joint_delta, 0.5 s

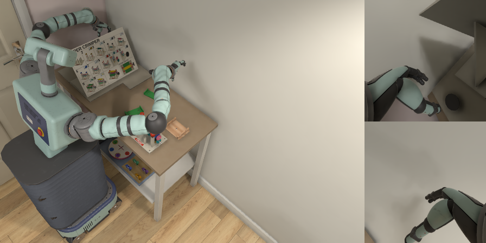R joints 107 81 -84 105 -139 51 -131, 648 -238 313, 47 7 -88, 87 13 48, 81, tips 13 -10 103, 18 89 104, 3 90 105. L joints 88 74 -78 62 111 -59 21, 673 437 160, -2 2 -100, -100 6 2, 57, tips 13 -5 105, 20 -74 105, 5 -74 105. Torso joints 194. Base. Camera -266 -982 1363, 51 37 -78, 68 -73 9

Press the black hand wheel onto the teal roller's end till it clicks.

Ri500500500 L400465498473482635424499t500500500i500500500m500500500 B500500500
